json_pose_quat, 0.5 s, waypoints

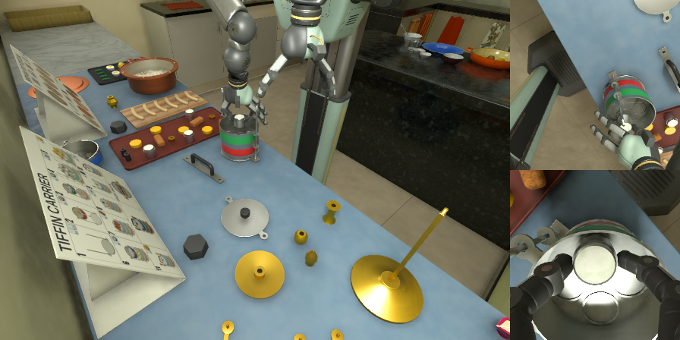R 402 -19 976, -18 -19 -97, -71 71 0, 36, tips 0 -28 145, 23 91 138, 0 26 147, -23 91 138. L 449 245 1181, -1 0 -100, 83 -56 0, 126, tips 0 86 139, 23 -84 140, 0 -84 140, -23 -84 140. Base. Camera 937 600 1456, -53 -53 -67, -72 69 2
{"right": {"position": [0.402, -0.019, 0.976], "rotation": [0.121, 0.380, -0.916, 0.052], "gripper": 0.036, "thumb": [0.000, -0.028, 0.145], "index": [0.023, 0.091, 0.138], "middle": [0.000, 0.026, 0.147], "ring": [-0.023, 0.091, 0.138]}, "left": {"position": [0.449, 0.245, 1.181], "rotation": [0.000, 0.882, 0.471, -0.003], "gripper": 0.126, "thumb": [0.000, 0.086, 0.139], "index": [0.023, -0.084, 0.140], "middle": [0.000, -0.084, 0.140], "ring": [-0.023, -0.084, 0.140]}, "base": [0.000, 0.000, 0.000]}

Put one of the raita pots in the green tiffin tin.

{"right": {"position": [0.402, -0.018, 0.961], "rotation": [0.120, 0.380, -0.916, 0.052], "gripper": 0.021, "thumb": [0.000, -0.024, 0.144], "index": [0.023, 0.091, 0.137], "middle": [0.000, 0.020, 0.146]}, "left": {"rotation": [-0.001, 0.882, 0.471, -0.003], "thumb": [0.000, 0.086, 0.138], "index": [0.023, -0.085, 0.140]}}
